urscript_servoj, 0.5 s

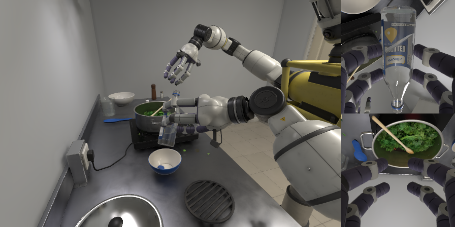R joints 131 50 -108 105 -81 64 122, 797 -286 350, 57 25 -78, -41 91 0, 39, tips 30 -32 235, 29 32 234, -29 32 235, -29 -32 234. L joints 63 46 -48 125 45 -61 -88, 798 146 259, 78 -52 -35, 62 55 56, 56, tips 30 41 234, 29 -41 233, -29 -42 233, -29 41 234. Torso joints 591. Camera 803 741 526, 0 -93 -37, -100 0 -1
servoj([2.2871, 0.8671, -1.8826, 1.8248, -1.4145, 1.1118, 2.1254]) # right
rq_move(206) # right
set_thumb([0.030, -0.032, 0.235]) # right
set_index([0.029, 0.032, 0.234]) # right
set_middle([-0.029, 0.032, 0.235]) # right
set_ring([-0.029, -0.032, 0.234]) # right
servoj([1.0944, 0.7996, -0.8383, 2.1806, 0.7826, -1.0591, -1.5425]) # left
rq_move(184) # left
set_thumb([0.030, 0.041, 0.234]) # left
set_index([0.029, -0.041, 0.233]) # left
set_middle([-0.029, -0.042, 0.233]) # left
set_ring([-0.029, 0.041, 0.234]) # left
set_torso([0.591])

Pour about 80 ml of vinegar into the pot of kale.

servoj([2.3307, 1.0469, -1.9091, 1.8327, -1.4155, 1.1600, 2.0138]) # right
set_thumb([0.030, -0.032, 0.234]) # right
servoj([1.2844, 0.6066, -1.0071, 1.9439, 0.7821, -1.1230, -1.8380]) # left
rq_move(202) # left
set_thumb([0.029, 0.016, 0.227]) # left
set_index([0.031, -0.002, 0.219]) # left
set_middle([-0.027, -0.004, 0.220]) # left
set_ring([-0.027, 0.005, 0.222]) # left
set_torso([0.592])
